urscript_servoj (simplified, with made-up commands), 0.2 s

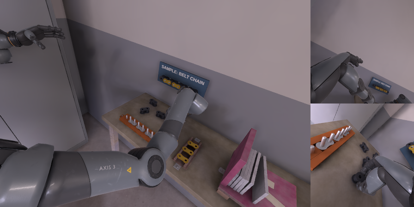R joints 32 51 -1 61 77 -79 -71, 622 -496 24, 11 -8 -99, 57 82 0, 13, tips 17 31 122, 25 60 124, 6 60 124, -13 40 58. L joints 46 73 -47 97 8 27 139, 628 126 365, -3 -98 -19, -92 10 -39, 96, tips 17 13 122, 29 -106 123, 6 -107 125, -18 -107 121. Torso joints 647. Base. Camera 33 -461 568, 80 10 -60, 20 -97 10
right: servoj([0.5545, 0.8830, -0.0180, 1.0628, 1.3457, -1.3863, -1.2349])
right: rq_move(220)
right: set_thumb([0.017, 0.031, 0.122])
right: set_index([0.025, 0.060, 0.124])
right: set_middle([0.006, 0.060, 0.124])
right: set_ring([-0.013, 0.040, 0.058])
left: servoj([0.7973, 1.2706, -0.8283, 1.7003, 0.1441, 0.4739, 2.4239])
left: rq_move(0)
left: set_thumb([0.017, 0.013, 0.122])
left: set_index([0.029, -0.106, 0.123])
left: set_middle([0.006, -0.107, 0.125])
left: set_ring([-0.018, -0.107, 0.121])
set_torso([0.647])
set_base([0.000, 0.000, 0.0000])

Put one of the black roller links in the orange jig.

right: servoj([0.5500, 0.8959, -0.0085, 1.0948, 1.3477, -1.4019, -1.2063])
right: rq_move(253)
right: set_thumb([0.018, 0.041, 0.120])
right: set_index([0.024, 0.055, 0.123])
right: set_middle([0.006, 0.056, 0.122])
right: set_ring([-0.013, 0.041, 0.057])
left: servoj([0.7951, 1.2720, -0.8262, 1.7023, 0.1447, 0.4739, 2.4232])
